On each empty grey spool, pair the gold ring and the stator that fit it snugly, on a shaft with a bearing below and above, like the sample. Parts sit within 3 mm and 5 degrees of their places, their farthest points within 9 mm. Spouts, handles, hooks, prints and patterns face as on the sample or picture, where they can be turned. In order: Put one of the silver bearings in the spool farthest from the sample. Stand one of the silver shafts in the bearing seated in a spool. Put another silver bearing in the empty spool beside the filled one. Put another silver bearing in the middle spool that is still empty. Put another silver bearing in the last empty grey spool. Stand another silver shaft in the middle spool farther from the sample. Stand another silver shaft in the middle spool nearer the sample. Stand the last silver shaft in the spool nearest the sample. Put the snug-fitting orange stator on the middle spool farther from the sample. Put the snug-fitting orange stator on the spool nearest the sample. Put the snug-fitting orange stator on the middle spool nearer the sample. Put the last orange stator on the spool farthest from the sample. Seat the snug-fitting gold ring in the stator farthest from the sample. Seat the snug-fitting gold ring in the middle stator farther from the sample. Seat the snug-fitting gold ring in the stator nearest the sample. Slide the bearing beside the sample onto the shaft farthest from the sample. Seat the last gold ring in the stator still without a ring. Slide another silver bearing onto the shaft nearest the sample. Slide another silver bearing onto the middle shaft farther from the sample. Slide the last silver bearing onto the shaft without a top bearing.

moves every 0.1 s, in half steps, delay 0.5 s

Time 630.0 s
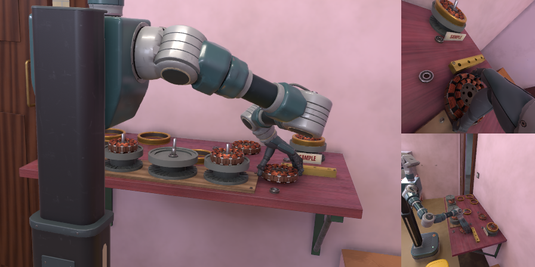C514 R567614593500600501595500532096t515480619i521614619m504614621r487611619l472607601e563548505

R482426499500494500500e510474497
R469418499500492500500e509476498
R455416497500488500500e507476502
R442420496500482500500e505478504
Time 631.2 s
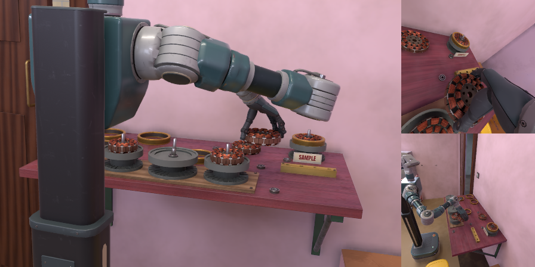C514 R545582592500600502585499553096t514480619i522614619m504614621r488610619l472607601e566538506

R404490495500470500500e481510534
R404492495500470500500e479510536
R406492496500472500500e476512538
R408492494500472500500t498519505m500489502r500493502e475508539
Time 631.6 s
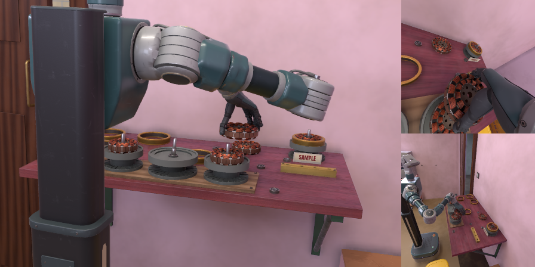C514 R526580591499600501573499569096t514479619i522613619m505613622r488610620l472607601e564540511

R414492495500474500500
R419490496500476500500
R426492495500478500500
R434494495500480500500
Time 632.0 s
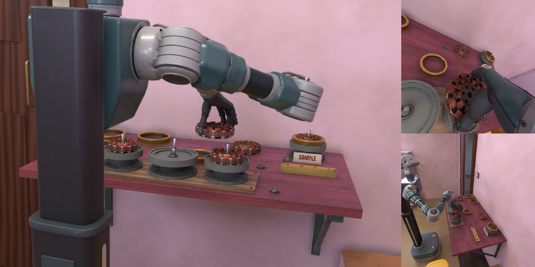C514 R507580591499600501557499582096t514479619i522613619m505613622r488610620l472607601e559542519

R445496497500482500500
R453498498500486500500
R463502498500490500500
R472504496500492500500
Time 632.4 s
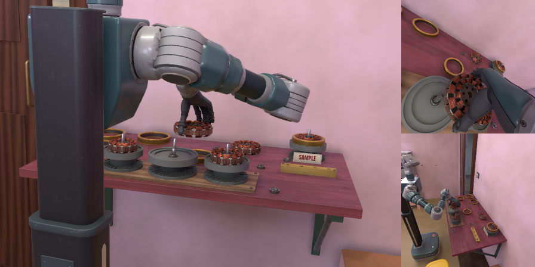C514 R491580590499600501541499591096t515479619i521613619m504613622r488610620l472607601e553545527

R479504496500494500500e496500505
R486500498e500498503
R492496499e500498503
Re501498502
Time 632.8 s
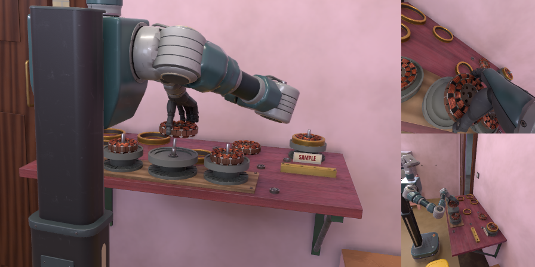C514 R481581590499600501531499595096t515479619i521613619m504613622r488610620l472607601e549547531

Ri498485505r501492502
hold
hold
R504502505
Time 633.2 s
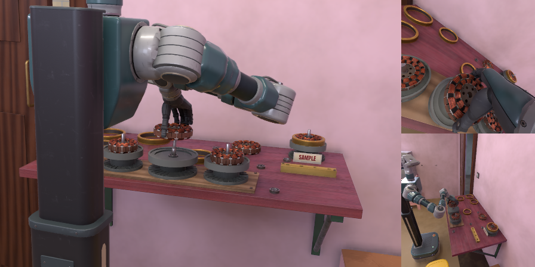C514 R479583589499600501529500596096t515479619i521613619m504613622r488610620l472607601e548547532

R510510510
R509512508
R501508502
R496506498502498499500
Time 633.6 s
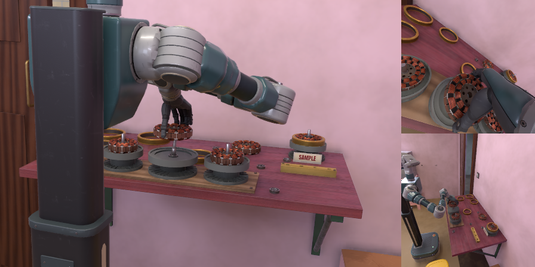C514 R479583589499600501529500596096t515479619i521613620m504613622r487610620l472607601e548547532

R496504498
hold
R499496498
hold
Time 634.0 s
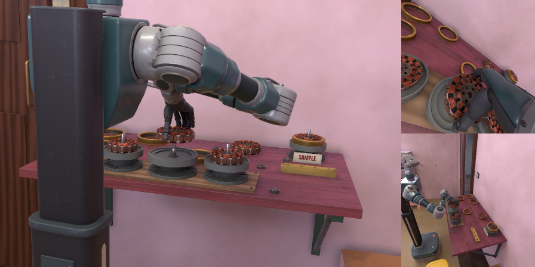C514 R480586591499600501529500596096t515479619i521613620m504613622r487610620l472607601e548548531

hold
R493504498
R492516496
R491522494t496519504i500485504r502492503
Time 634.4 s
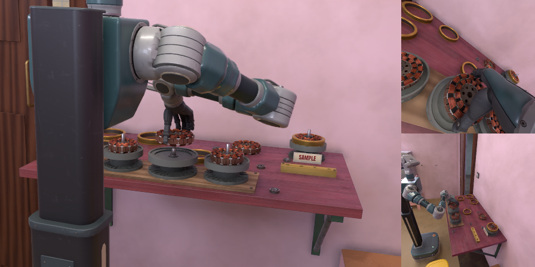C514 R480588591499600501528499596096t515479619i521613620m504613622r487610620l472607601e548549530

R495518496
R496514498
R497514500e500502497
R499514498e500502497
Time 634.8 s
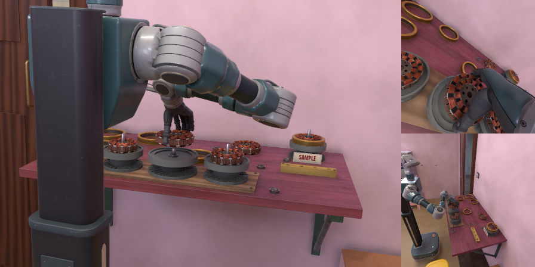C514 R480590591499600501528499596096t515479619i521613620m504613622r487610620l472607601e548550530

R499514498e500502497
R498522497e499508496
R498524497e498510494
R499512498e499506496
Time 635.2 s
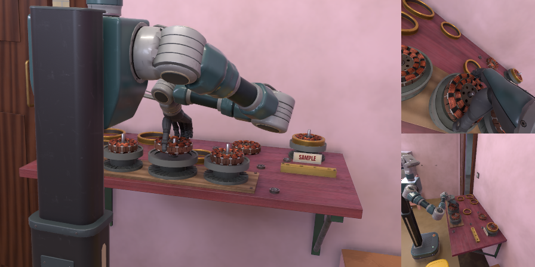C514 R479595591499600501528499596096t515480619i521614619m504614622r488610620l472607601e547553529

R499508498i499484505m501488502r501492502e500500497
hold
R499504498
Rt502514505i499488504m500491502r501493502
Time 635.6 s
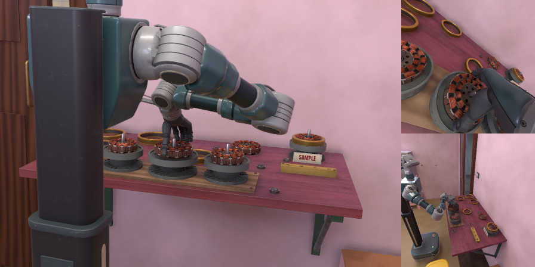C514 R479599591499600501528499596096t515480619i521614619m504614622r488610620l472607601e547554528

Rt498505502i500496502m500497501r500498501l500501500
Rt499500500i500501500m500501500r500501500
Rt499500499i500502499m500502499r500502499l500501499
Rt497499499i500501498m500502498r500502499l500502498
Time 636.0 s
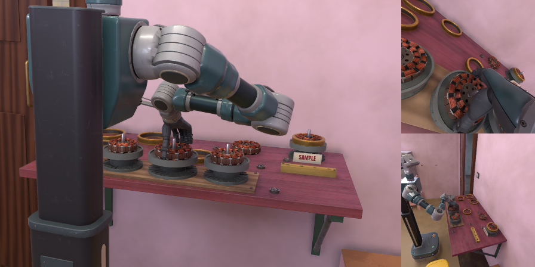C514 R479599591499600502528498596096t515480619i522614619m504614622r488610620l472607601e547554528

Rt499499499i500502498m500502498r500502498l500503498
Rt504495497i500506496m500507495r500507495l500507495
Rt504489491i500511492m500510492r500511492l499512489
Rt502490490i499508494m500509492r500509493
R496500498t497496495i499504497m500505495r500507494
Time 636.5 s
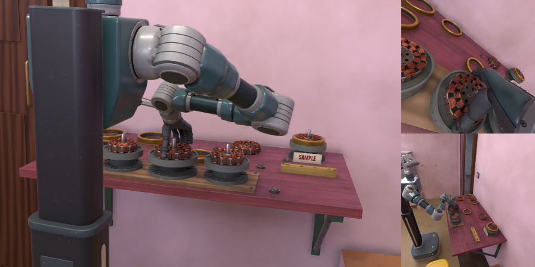C514 R479600591499600502528498596096t516477618i522616618m504616621r488612619l472607600e547554528

Rt495501500m500502499r500505496
hold
Rl499503496
Rt498502501m500499500
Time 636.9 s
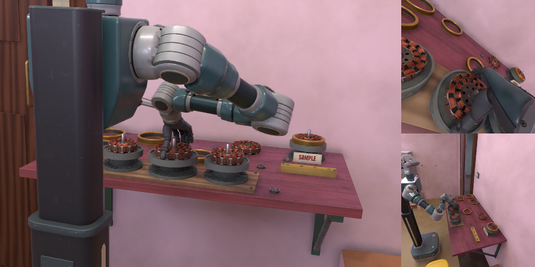C514 R479600591499600501528499596096t519468612i522624612m504623614r488621613l472616593e547554528

hold
Rt499502501
Rt499502502l499503497
R499490498
